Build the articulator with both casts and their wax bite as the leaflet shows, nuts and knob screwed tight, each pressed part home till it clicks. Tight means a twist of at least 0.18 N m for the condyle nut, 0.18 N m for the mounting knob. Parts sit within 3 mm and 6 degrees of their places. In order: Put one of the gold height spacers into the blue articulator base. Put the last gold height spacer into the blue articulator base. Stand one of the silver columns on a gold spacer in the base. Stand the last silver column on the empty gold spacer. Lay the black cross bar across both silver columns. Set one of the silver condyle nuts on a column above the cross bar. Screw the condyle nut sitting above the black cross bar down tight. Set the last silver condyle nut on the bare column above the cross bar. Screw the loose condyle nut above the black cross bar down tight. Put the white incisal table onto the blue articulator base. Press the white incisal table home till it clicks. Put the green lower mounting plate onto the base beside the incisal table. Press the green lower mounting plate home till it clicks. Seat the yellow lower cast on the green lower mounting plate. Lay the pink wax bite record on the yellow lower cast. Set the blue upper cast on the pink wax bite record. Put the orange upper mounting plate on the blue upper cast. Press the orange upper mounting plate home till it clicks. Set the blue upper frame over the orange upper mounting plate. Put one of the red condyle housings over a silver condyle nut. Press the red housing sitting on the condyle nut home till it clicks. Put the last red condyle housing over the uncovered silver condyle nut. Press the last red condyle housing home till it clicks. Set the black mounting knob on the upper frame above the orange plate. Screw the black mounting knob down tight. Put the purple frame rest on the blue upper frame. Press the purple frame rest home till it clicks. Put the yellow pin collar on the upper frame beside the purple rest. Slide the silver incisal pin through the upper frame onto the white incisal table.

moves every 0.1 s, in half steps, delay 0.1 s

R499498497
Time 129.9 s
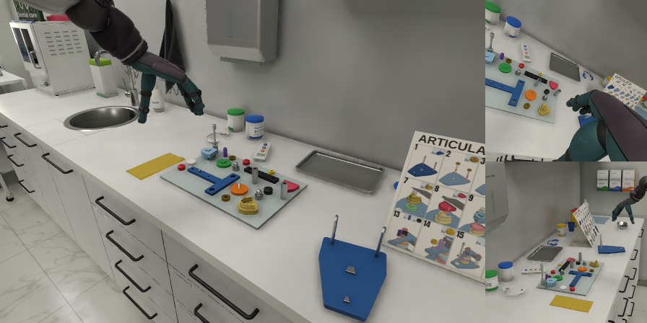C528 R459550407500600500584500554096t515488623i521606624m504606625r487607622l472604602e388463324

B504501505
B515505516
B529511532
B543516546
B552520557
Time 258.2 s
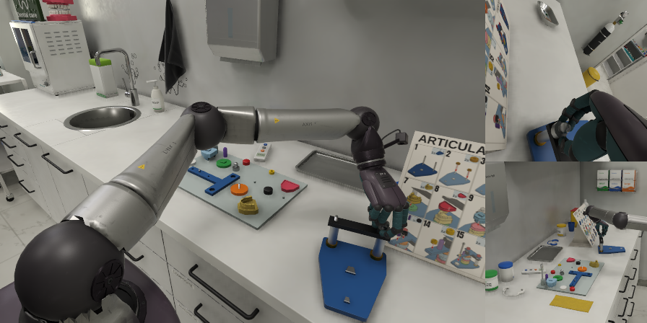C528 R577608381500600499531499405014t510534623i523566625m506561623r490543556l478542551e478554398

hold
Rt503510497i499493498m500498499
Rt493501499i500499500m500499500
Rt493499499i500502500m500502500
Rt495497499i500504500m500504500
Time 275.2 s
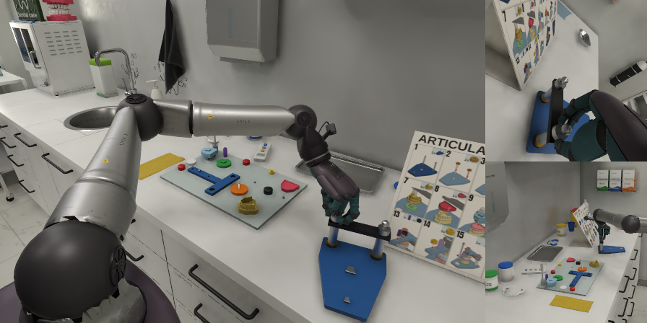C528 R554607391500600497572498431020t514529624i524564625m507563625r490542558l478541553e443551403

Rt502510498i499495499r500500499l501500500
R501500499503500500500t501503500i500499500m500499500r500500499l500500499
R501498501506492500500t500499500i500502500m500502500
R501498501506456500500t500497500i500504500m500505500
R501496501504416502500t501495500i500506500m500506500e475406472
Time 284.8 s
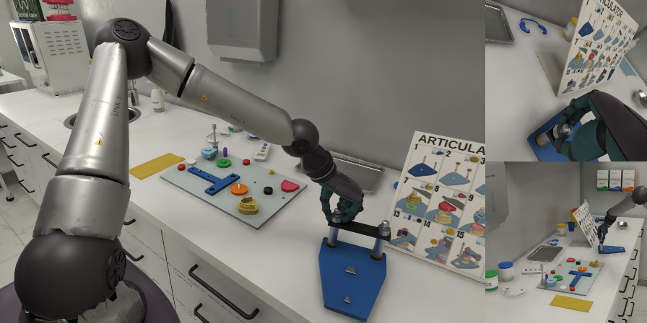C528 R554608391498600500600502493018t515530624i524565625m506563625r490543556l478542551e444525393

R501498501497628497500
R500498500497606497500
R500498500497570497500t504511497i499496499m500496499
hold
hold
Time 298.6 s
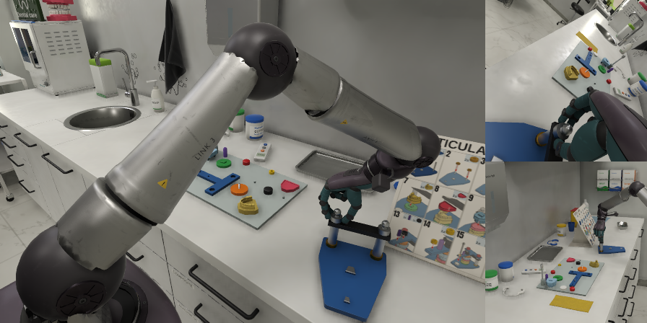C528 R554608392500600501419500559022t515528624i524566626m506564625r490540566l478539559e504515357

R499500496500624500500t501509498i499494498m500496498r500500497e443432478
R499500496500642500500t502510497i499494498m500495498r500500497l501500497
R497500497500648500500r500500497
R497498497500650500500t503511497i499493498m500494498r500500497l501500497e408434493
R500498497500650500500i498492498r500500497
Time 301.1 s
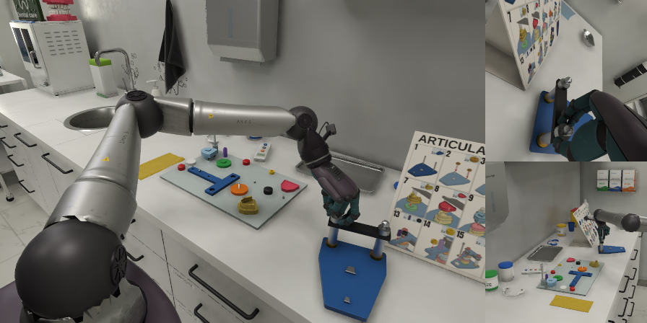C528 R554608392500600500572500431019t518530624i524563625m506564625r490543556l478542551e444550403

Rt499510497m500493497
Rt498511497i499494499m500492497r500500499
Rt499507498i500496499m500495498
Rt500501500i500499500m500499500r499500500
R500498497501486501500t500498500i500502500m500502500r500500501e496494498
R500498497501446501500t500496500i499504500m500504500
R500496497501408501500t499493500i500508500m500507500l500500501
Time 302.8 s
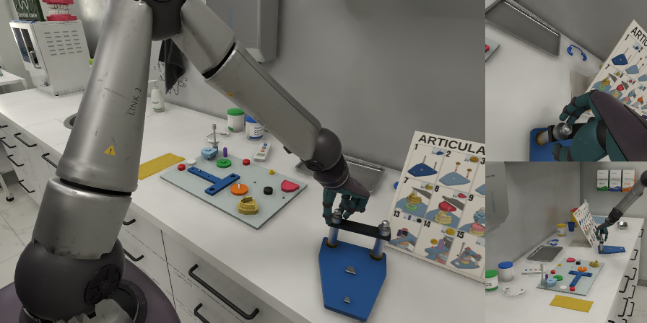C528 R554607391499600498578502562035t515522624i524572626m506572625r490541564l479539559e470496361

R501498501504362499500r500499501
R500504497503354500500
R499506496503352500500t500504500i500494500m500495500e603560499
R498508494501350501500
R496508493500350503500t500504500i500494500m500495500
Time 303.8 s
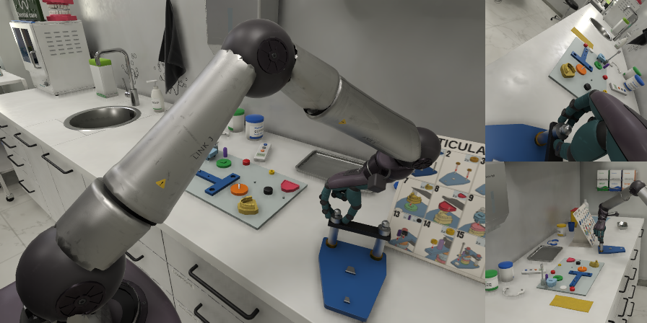C528 R554608392500600501420500559022t515527624i524565626m506564625r490540566l479539559e504515356

R498500494499578501500r500500497
R498500494500620500500i499494499l501500497e447436480
R499500496500640500500t502508499i499494499m500496499r500500497
R499500496500648500500t503509498i499493498r500500497l501501498
R499500496500650500500t503510498i499492498m499495499l500500498e408432493
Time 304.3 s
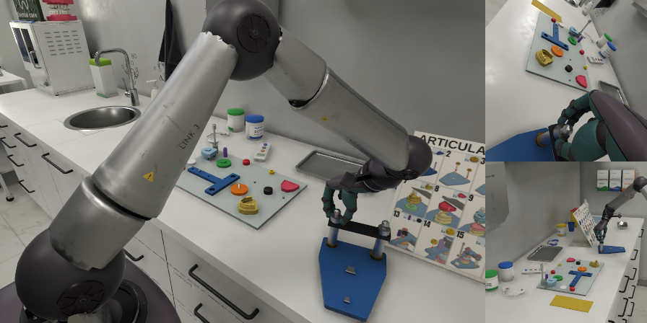C528 R554608391500600500475500597020t513528624i525564626m507563625r490540561l479540556e495505353

R500498497500650500500t504507498i498493498m499497499r500500497l500500498
R503498497500650500500t504506499i497494498m500498499l500500498
R500498497500640500500t502505499i499497499r500501498l500501498
R499496496499628499500t501507498
R499496496499606499500t501512497i499496499m500496499r499501499l500501499e419494550
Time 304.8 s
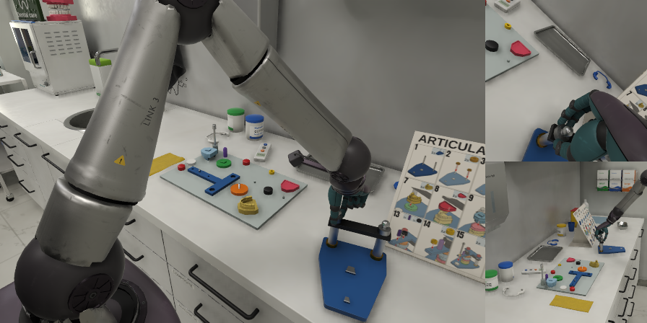C528 R554608392499600500564501577020t516528624i524561625m507565625r491541558l479541553e478495354

R500498494500590497500t500507498i499497499r499501498l500501499
R502498496500576497500t500508498i499496498
R502498493499570499500t501509498i499495499r500501499l500501499
R503498492499566499500t502510498i499495499m498489496r500501499
R502500490499566499500
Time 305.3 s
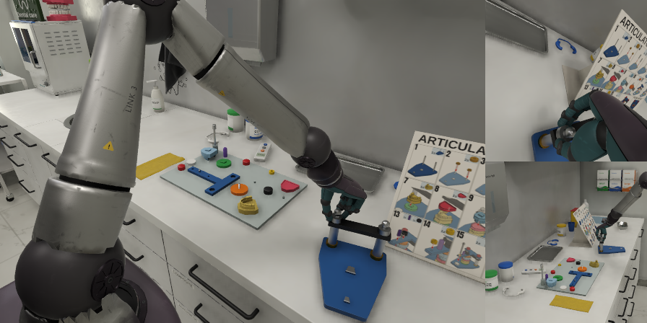C528 R554608393499600501594501534020t514530624i523559625m509570627r490542556l478542551e462500370

R502500487497568500500i500497499r500501499
R502500485497572500500t502507498i500499499m497489496e397650637
R502500485496586501500t500503499i500502500m497490496e402684634
R501500486496602501500t499497501i501508502m497493498r500498507l501498506
R499498493496620501500t498494502
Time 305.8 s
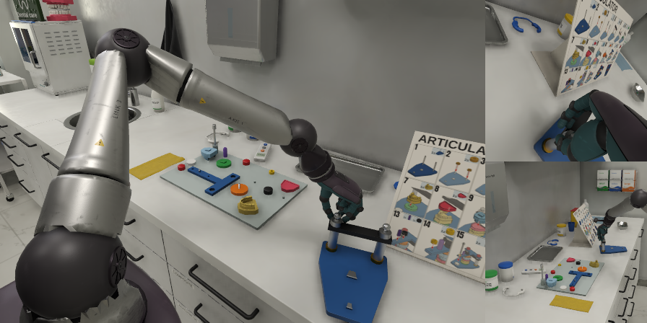C528 R554608392499600502599501484013t516534623i523559624m508566626r490542557l478541552e444526394

R498498494494630500500t499495502m498496499
R496500490494602500500i500501500m498495498
R495502488494564500500m498494498r500500502l500500502
Rt500501500m499498499r500500502
R496502493r500500502
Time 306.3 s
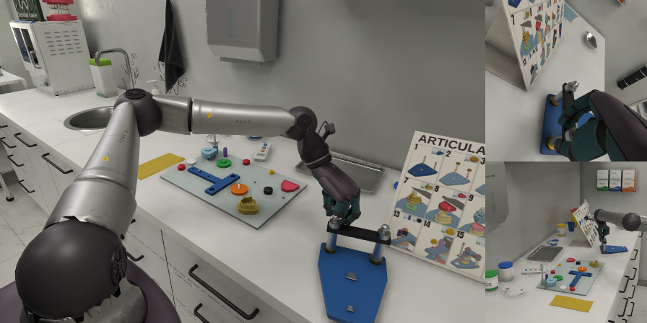C528 R555608392501600501573500432020t515529625i524564625m506565626r490541564l479540558e443549403

Rr500500502l500499501
hold
Rm500495498r500499501
hold
Rt500489500i500511500m500506498
Rm499508498
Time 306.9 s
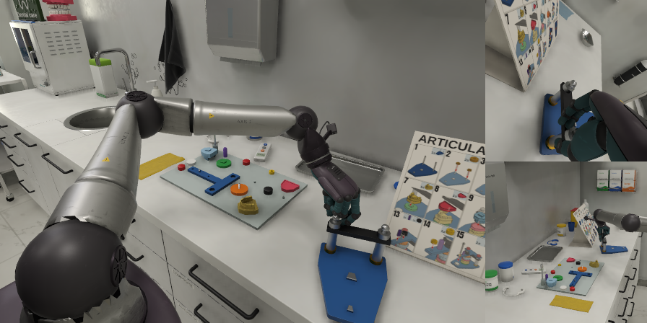C528 R555608392501600500572500431020t515530625i524564625m507566626r490540566l478539559e444550403

Rm499509499
Rm499506500
Rm500502501
hold
R500488497m501499501e501506501
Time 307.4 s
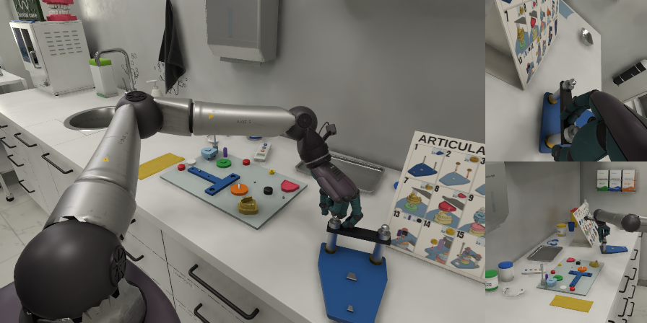C528 R554608392500600500572500431041t515519625i524574625m506576625r490540566l478539559e444550403

R500464497
R498436494500502500500
R494412487m500499500
R491424478
R488468471500502500500
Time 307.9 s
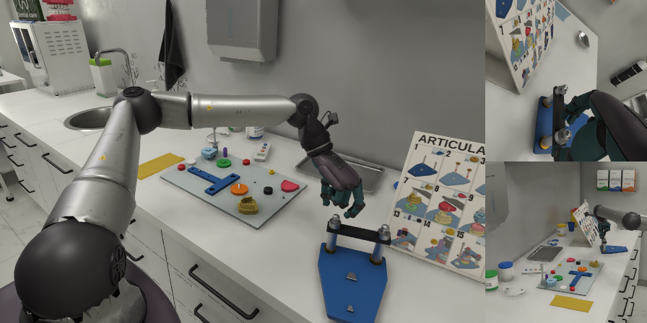C528 R553597391500600500572500430041t515519625i524575625m506574625r490540566l478539559e443545402

R490506471
R493518480
hold
hold
hold
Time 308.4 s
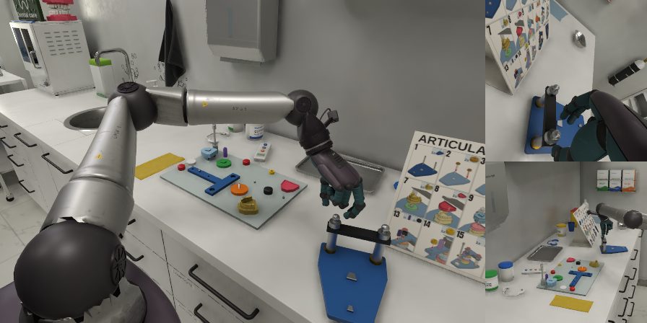C528 R552598387500600500571500430040t515519625i524575625m506574625r490540566l478539559e442545402

hold
R502528496
R500552494e504530507
R500560494
R502548496
R500528497
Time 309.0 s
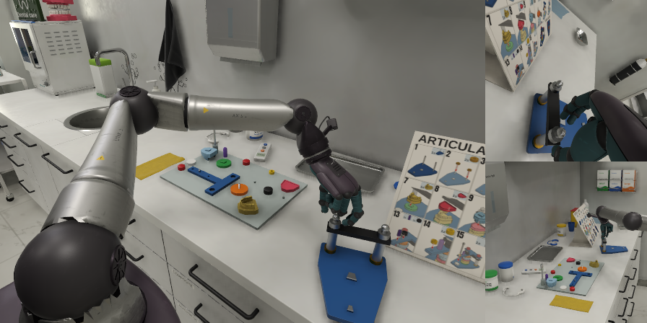C528 R552604387500600499571500430040t515519625i524575625m506574625r490540566l478539559e442548402

hold
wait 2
R500500497
hold
Rt500502500i500499500
R500498497t501507499i500497500m500497500r500500499
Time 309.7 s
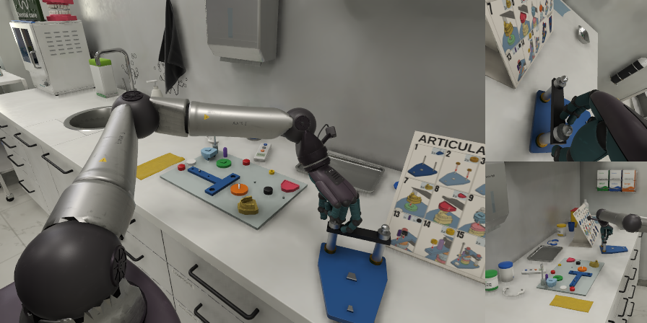C528 R552608387500600499571500430040t515519625i524574625m506574625r490540566l478539559e442549403

R500496497503494500500t500502500i500499500m500499500r500501500
R500496497503456500500t500506499i500497499m500497499r500500499
R500494497501416501500t500499500i500499500m500499500r500500501e479398468
R499494496500388500500
R500494494500380500500
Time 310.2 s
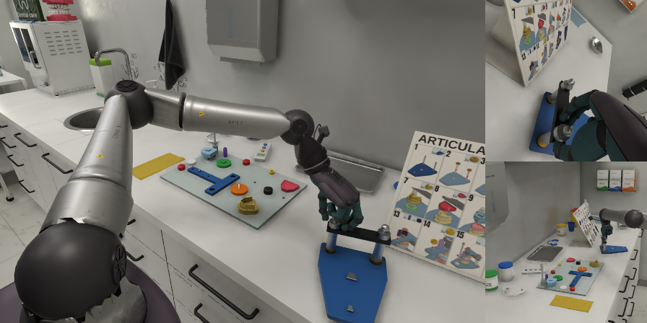C528 R552607387499600501590502457033t515523624i524572625m506572625r490540566l478539559e440537399

R500496494500384497500e569290375
R500496494500392497500
R499494496500398497500
R499490499500402497500
R500488500500404497500e626398322
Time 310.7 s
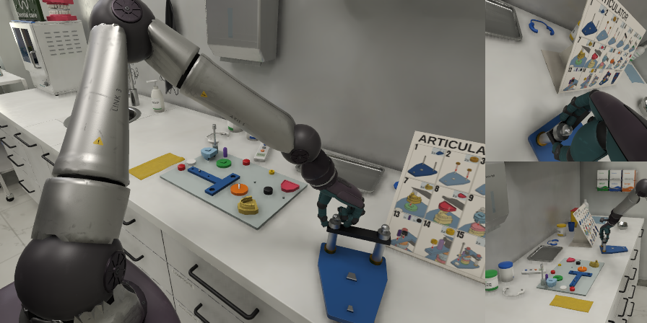C528 R552608386498600500596503527034t515522624i524572625m506571625r490540566l478539559e459500371

R501486501502402496500e606440358
R501490501502388496500e595476400
R501494501503374497500e592502438
R501498501504362499500
R500502500503356500500t500504500i500495500m500495500
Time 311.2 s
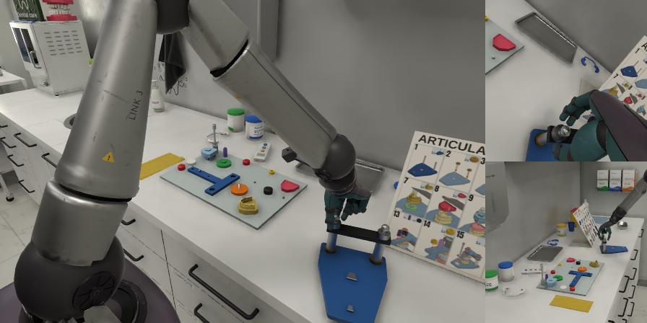C528 R552607387500600499552501585034t515522624i524572625m506571625r490540566l478539559e478494351

R499506499503352500500
R496506496501350501500t500504500i500495500m500495500e600564508
R496508496500350503500t500501500i500499500m500500499r500500499
R495508494500360503500t500505499i500499499m500499499r500500498l501500499
R496506493498398504500t500509498i500497499m500497499r500500497l501500497
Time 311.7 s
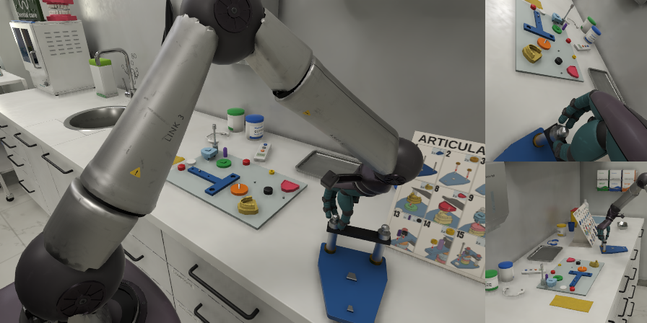C528 R553607388502600500467501595026t515525624i524566625m506567625r490540566l478539559e493502351

R496504493498452504500t501512497i499495499m500495499r500500497
R496502496500522503500r500500497l501500497e493494504
R495502497499580501500t501510498i499494499m500496499r500500497
R495500497500618500500r500500497l501501498
R496500496500636500500i500494498r500500497l500500498
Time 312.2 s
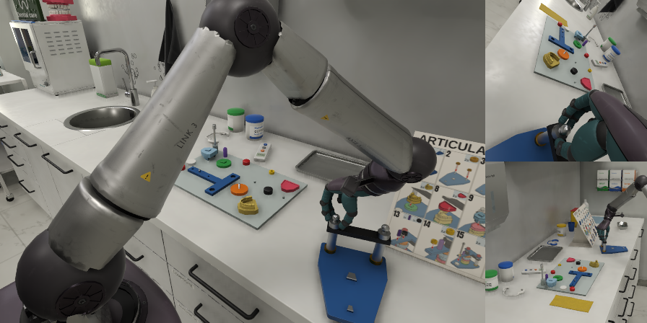C528 R553607387500600500467500594020t514529624i523564625m506563624r490540561l479539555e495504351

R497500497500644500500t502511497r500500497l500500498e411442493
R497500497500646500500t503512497i499495499l500500498
R496500498500644500500
R497498500500636500500i499496499r500501498l500501499
R497498500500618500500e422484532
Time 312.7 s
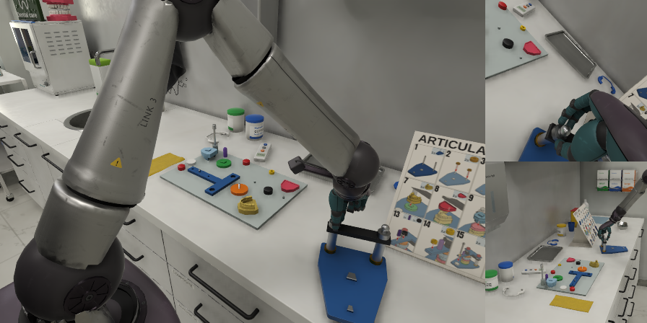C528 R552608387500600499557501582020t514528624i523563625m506563624r491540558l479540552e479494350

R497500500500602500500
R497500500501586499500t504512497r499501499l500501499
R497500500501578499500
R499500501500574497500
R499500501499572499500t505511497i499495499r500502499
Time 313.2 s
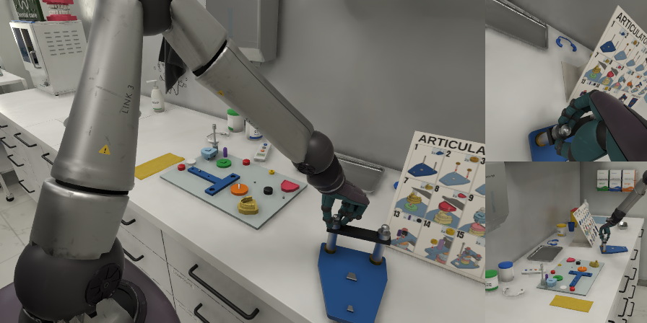C528 R552608386498600500593501536020t514529624i524564625m506563624r490541556l478541551e464496364

R498498504499574499500
R500498503499578499500e378654661
R500496503499590499500
R499496501497606497500
R499496501497622497500
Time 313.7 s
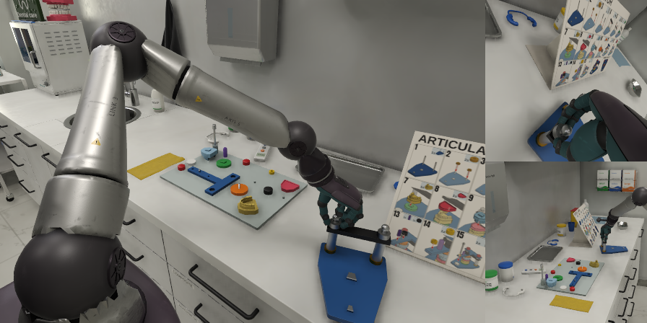C528 R552608386498600501599502489019t517529624i524563625m506563624r490543556l478541551e447516387

R499496501497628497500t501508498i499497499e484696578
R499496499497600497500t500502500i500499500m500499500
R499496499497554497500t500498500i500501500m500500499
R499494499499484499500t501496500i500503500m500502500
R500494497500424500500t501495500i500505500m500504500
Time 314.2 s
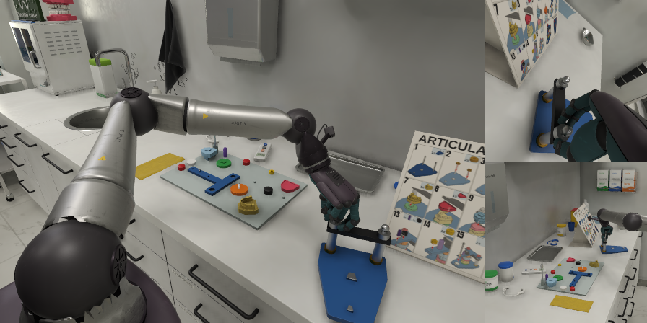C528 R552608387500600501575501434023t516527624i524565625m506566624r490543556l478541551e441547402

R500492497500392500500t500495500i500507500m500506500r500498504l500500503e493352444
R499494496499382499500t499496500i500505500m500506500r500499504l500499503e528312411
R500496494499386499500m500503500r500498507l501498506
R500496494500392497500t499499500l500499503e605292341
R499494496500396497500r500500504l500500503
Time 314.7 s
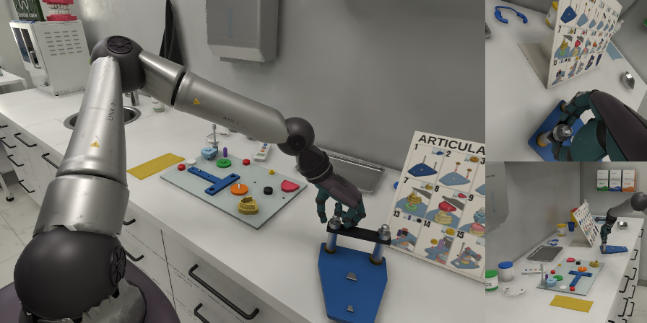C528 R552608387498600500600502501035t516522624i524571625m506572625r490540563l479539556e448513385

R499490499500400497500r500500502l500500502
R500486500502404496500r500500502e624398323
R501486501502402496500
R501490501502390496500r500500502l501500501
R501496501503374497500r500500501
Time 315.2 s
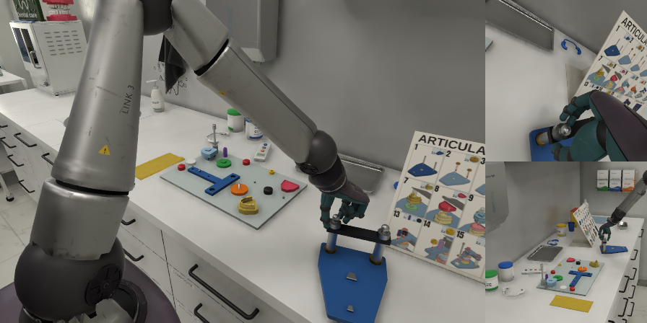C528 R552607386499600499579502562035t516522624i524571625m506572625r490540565l478539558e471493354

R501498501503362497500
R500502500503354500500t499504500i500496500m500496500e599540488
R499504499503352500500
R496506496501350501500i500496500
R495508494500350503500t500503500i500496500m500496500e595574517
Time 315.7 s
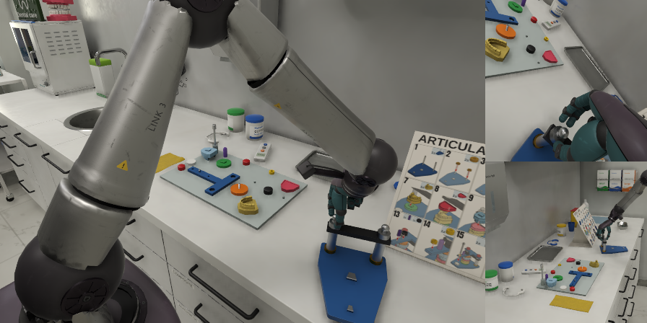C528 R553607388501600500497500600028t515525624i524568625m506568625r490540566l479539559e489499350

R496508493500360503500t500498500i500496500e584574522
R496506493498398504500t500499500i500499500m500499500
R496504496498452504500t500504500i500499500m500499500r500500499
R498502494500522503500t501510498i500497499m500498499r500500497l500500498
R496500496499580501500t500504500i500499500m500498500r500499500l500500501
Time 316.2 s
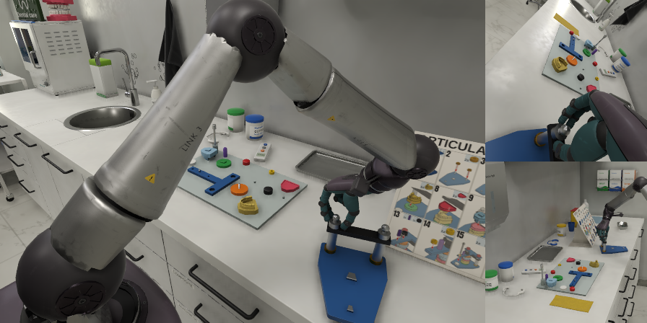C528 R553608387500600500443500582022t515528624i524565625m506565624r490541565l479540559e499508352

R498500494500620500500m500500501r500500501e434444486
R496498496500638500500t502504499i499497499m500499500r499500500l500499500
R497498497500644500500t503511498i499495499m500497499r500500497l500500497
R497498497500646500500t502512497i499494498m500496498r500500497l501500497
R497498497500642500500t502512497i499494499m500496499r500500497l501501497e407458507
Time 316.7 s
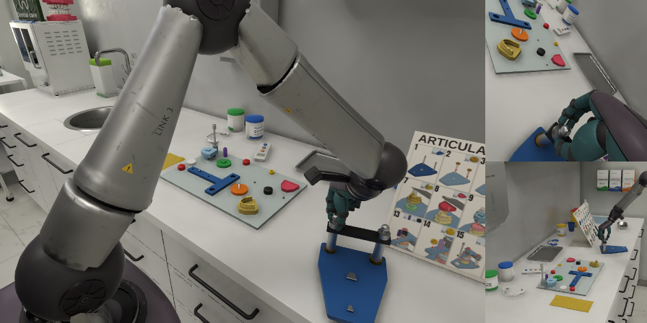C528 R553608387500600500514500599019t514529624i523564625m506563624r490540564l479539557e489499350

R496498498500634500500t503512497i499494499r500500497l501501498
R497498500500618500500t504512497l500500498
R497498500500602500500r500500497l500500498
R497498500499588499500t505512497l500500498
R496498501500578497500i499494498r500501497l500501498
